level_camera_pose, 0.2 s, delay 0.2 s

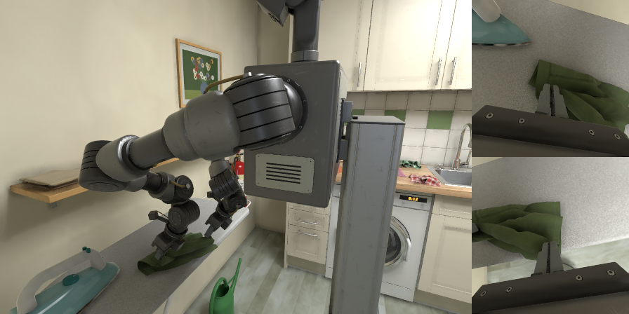R -109 510 872, -49 84 24, 44 0 90, 2. L -261 516 748, -49 84 24, 44 0 90, 5. Base. Camera 1451, 0 23 97, 100 1 0
R473627468451584524544500590002 L435629437451584524544500590005 B500500500

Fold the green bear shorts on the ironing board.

R470624470450583525544500590005 L433627438449582525544500590000
